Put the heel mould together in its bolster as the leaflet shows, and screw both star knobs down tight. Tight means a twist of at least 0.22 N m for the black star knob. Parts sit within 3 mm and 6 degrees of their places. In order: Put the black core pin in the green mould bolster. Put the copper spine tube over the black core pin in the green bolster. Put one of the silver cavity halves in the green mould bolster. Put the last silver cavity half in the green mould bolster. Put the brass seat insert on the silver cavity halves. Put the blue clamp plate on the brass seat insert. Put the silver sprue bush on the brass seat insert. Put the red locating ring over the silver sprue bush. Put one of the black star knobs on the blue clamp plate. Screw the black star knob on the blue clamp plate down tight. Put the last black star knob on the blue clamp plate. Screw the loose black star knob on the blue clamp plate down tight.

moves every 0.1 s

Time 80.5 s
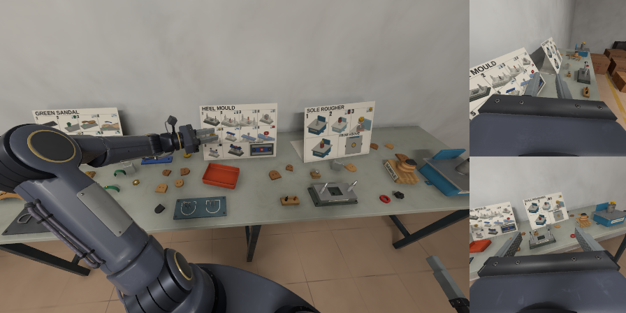C545 R619602273518510598598505482110e568532228 L483602387590511543542509410032e415548299

L545511532495488504500e504509522
L546513525493489505500
L548517518492490505500
L551520512490492507500
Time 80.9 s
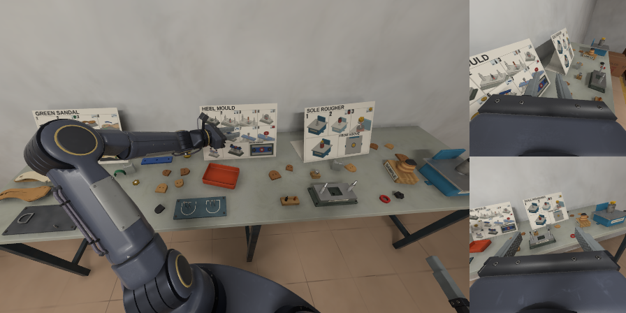C545 R619603273518510598598505482110e568532228 L503609397582522553554503416032e418553310

L550523504489493508500
R500499499 L550525496488494510500
L547527488487495511500
L545527480487496512500
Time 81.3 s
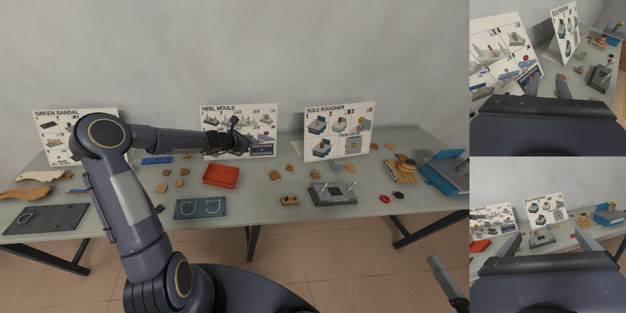C545 R619603273518510598598505482110e568532228 L524620395573543553560497420032e428555319

L542528474488498513500
L539528467488499514500
L534528463488500515500e532499507
L529526458488501515500e527502508
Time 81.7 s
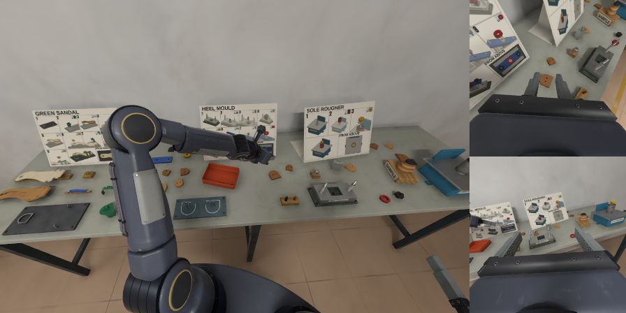C545 R619603273518510598598505482110e567532228 L540632381561566544562496421032e445551322

L526525455488502516500e525504508
L521523453489503516500e525504507
L516522452490504516500e525504505
L512520450490504516500
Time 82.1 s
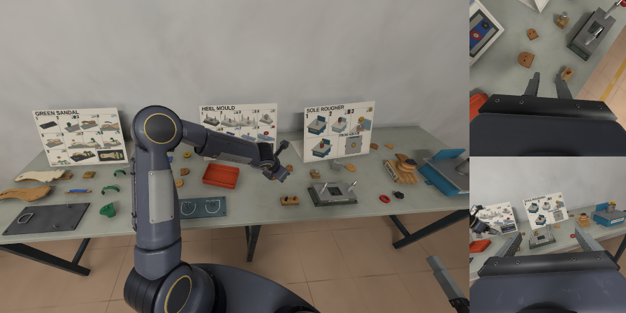C545 R619602273518510598598505482110e567532228 L548642361544584530559498419032e456553324

L509518450490504516500
L507518459492504514500
L504519476496503508500
L501515488498501504500
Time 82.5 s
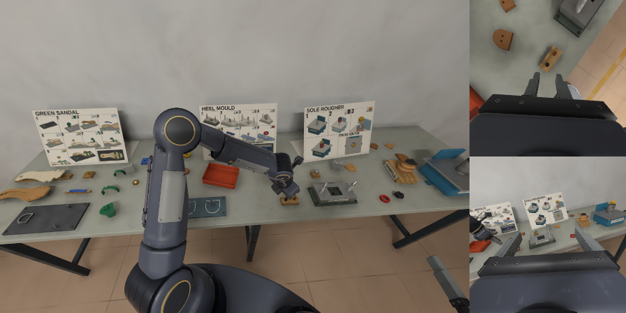C545 R619602273518510598598505482110e567532228 L551649347531593521555500417032e466555326

L499506496
hold
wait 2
L499500499
L500502500
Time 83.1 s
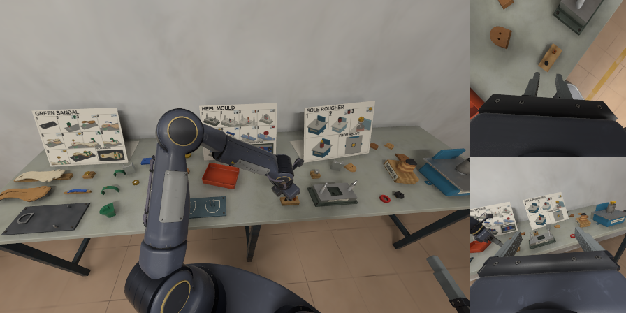C545 R619602273518510598598505482110e567532228 L551651346530593520556500417032e467555326

L504513505
L508524509
L509528509
L508527508
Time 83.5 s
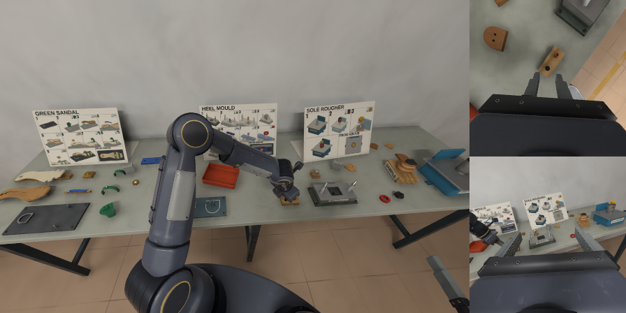C545 R619602273518510598598505482110e567532228 L554660349530593520555500417032e472561330

L507524505
L506521504
L503511502
hold
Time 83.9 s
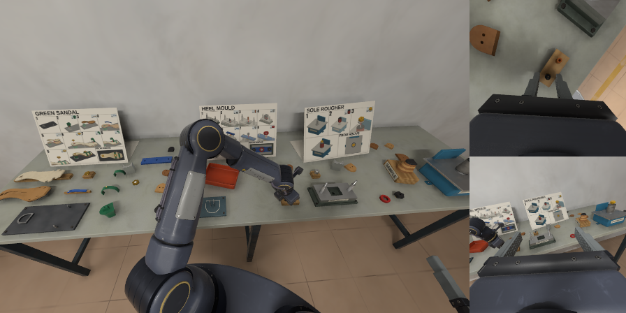C545 R619602273518510598598505482110e567532228 L557668351530593520555500417032e477566332

L499499499
hold
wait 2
L498499499
L498498499
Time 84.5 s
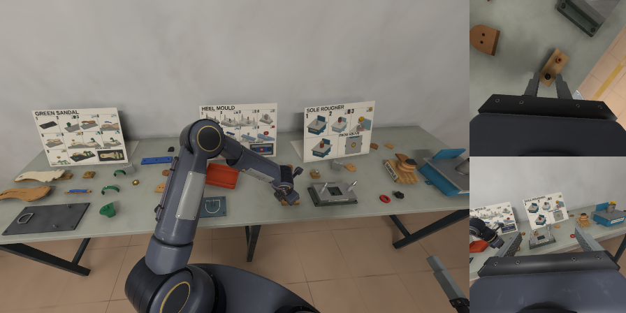C545 R619602273518510598598505482110e567532228 L556668351530593520555500417032e477566332

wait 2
L499500500500500500468
hold
L499499499
hold
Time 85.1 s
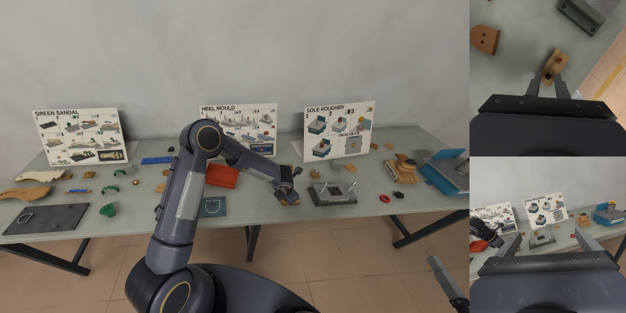C545 R619602273518510598598505482110e567532228 L556668351530593520555500417028e477566332

hold
hold
hold
hold
L499489500
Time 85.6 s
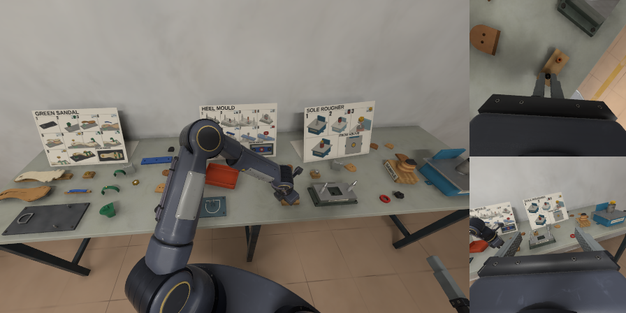C545 R619602273518510598598505482110e567532228 L556668351530593520555500417010e477566332

L499478500
L499471500500498500500
L499471500500496500500
L499480499500494500500
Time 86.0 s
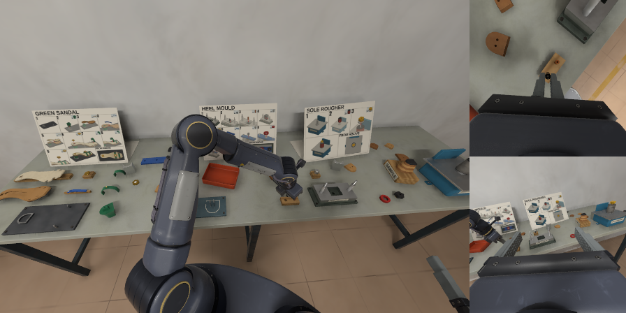C545 R619602273518510598598505482110e567532228 L556656351529593521559500419010e474561330

L499489499500493500500
L499496500500496500500
L499498500
hold
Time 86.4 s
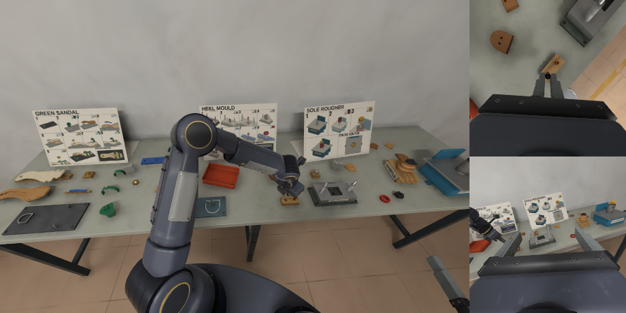C545 R619602273518510598598505482110e567532228 L556655351528593522563500422010e474560328

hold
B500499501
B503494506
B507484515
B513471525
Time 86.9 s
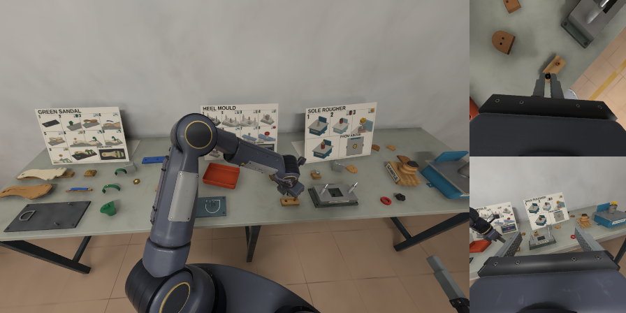C545 R619602273518510598598505482110e568532228 L557655351528593523563500422010e475560328

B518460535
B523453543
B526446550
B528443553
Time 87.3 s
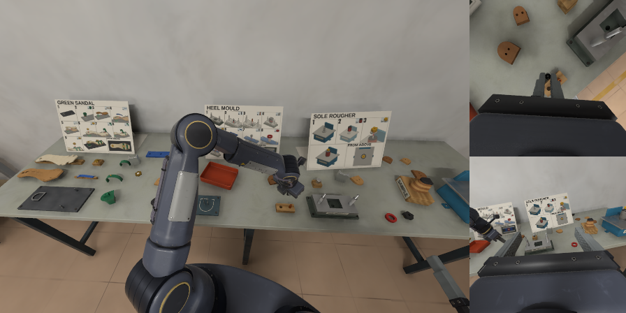C545 R619602273518510598598505482110e571532230 L557655352528593523563500422010e476560328

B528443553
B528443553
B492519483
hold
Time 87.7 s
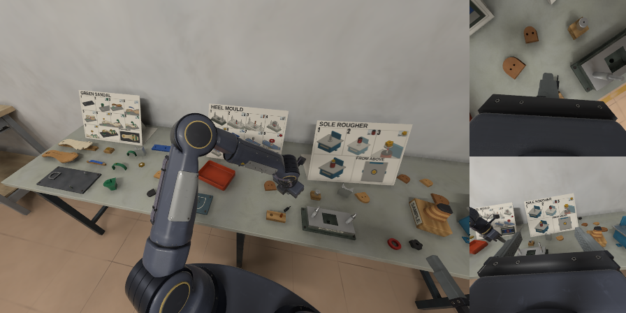C545 R617605272518511598598507482110e559532226 L553656351526594522563501422000e466560326

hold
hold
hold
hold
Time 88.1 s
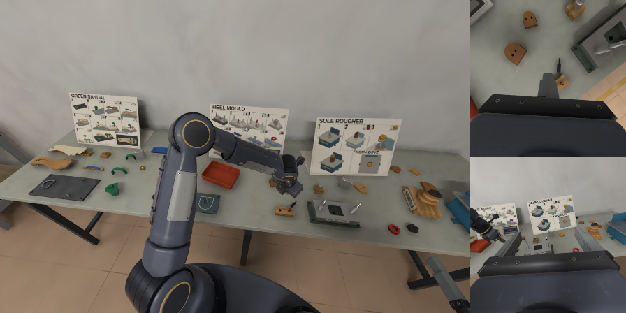C545 R620601272518510598598504481110e570532229 L558654352529593523563500422000e477559329

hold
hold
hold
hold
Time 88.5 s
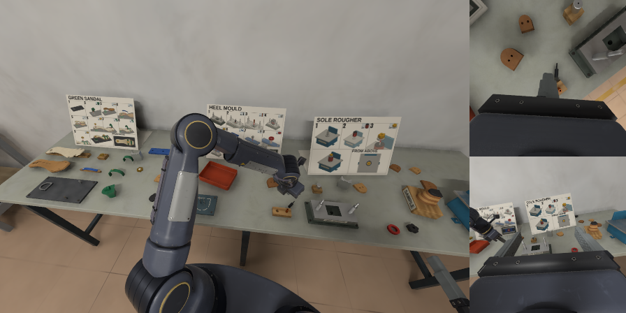C545 R619602273518510598598505482110e567532228 L556655351528593523563500422000e474559328

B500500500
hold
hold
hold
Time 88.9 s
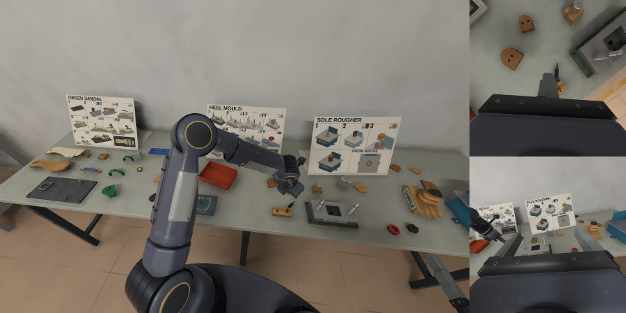C545 R619602273518510598598505482110e567532228 L556655351528593522563500422000e474560328

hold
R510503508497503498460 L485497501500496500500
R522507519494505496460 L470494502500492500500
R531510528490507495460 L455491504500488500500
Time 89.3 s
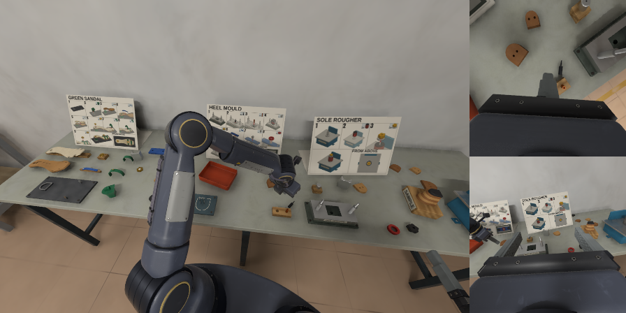C545 R624604276521513597598502478110e567532228 L551654352527593524567500426000e470557327

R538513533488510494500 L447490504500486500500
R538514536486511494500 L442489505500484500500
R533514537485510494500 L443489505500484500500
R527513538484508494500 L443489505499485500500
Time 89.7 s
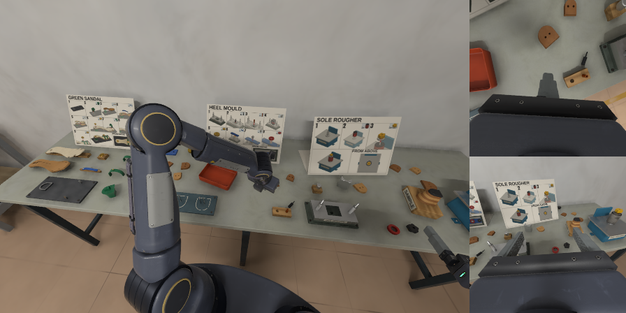C545 R640610292535529589594488467094e571533226 L527650354521593529582500442000e455548319

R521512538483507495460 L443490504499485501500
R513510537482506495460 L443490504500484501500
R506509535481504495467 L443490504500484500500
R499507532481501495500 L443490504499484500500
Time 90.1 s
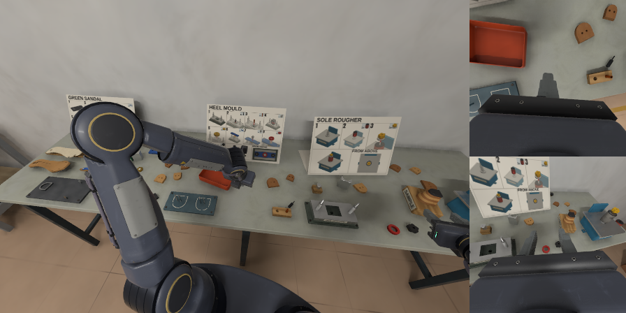C545 R647615308544548576590473465037e577534225 L503645357514593533593499463000e442542307

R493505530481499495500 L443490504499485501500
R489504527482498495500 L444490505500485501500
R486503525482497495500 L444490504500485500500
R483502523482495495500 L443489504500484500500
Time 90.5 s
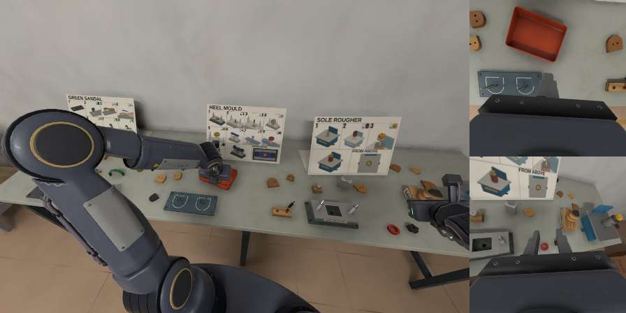C545 R643618320546563562588458477033e583536227 L480641359506594535599499485000e433538295

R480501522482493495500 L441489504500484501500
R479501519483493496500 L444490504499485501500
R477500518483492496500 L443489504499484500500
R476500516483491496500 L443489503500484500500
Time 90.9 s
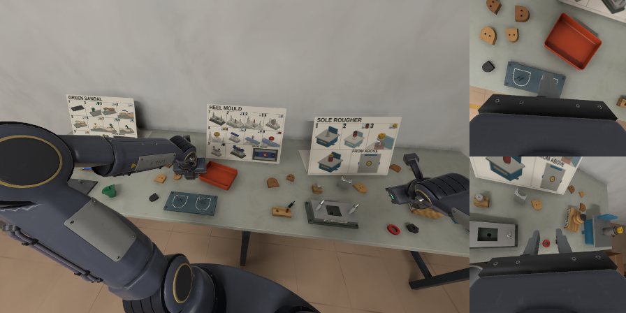C545 R634618329545575549586450498033e590539233 L455637361498594534600499508000e429536284

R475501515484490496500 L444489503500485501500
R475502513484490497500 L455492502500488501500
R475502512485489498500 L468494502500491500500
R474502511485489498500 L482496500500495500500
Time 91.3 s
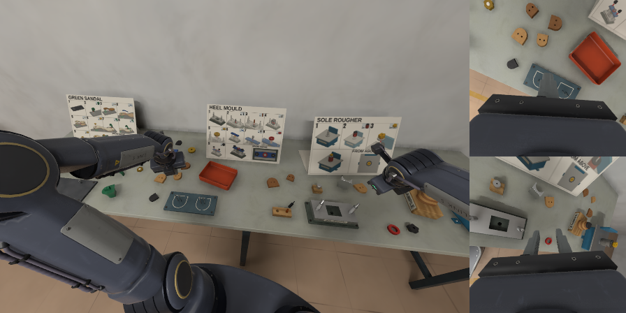C545 R624619336542583536582448524033e596543241 L436634363492594533596499526000e428536279

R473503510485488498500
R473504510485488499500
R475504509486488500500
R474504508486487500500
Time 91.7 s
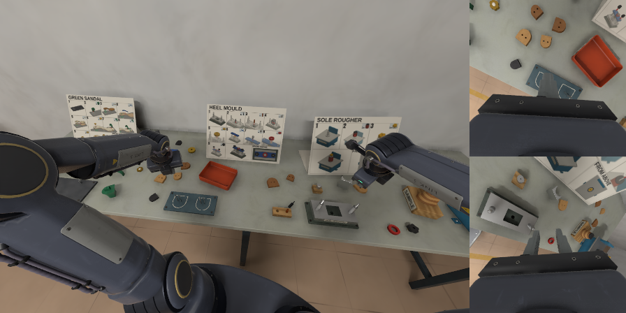C545 R612621340537589524575455549033e600547251 L434633363491594533596500528000e428536278

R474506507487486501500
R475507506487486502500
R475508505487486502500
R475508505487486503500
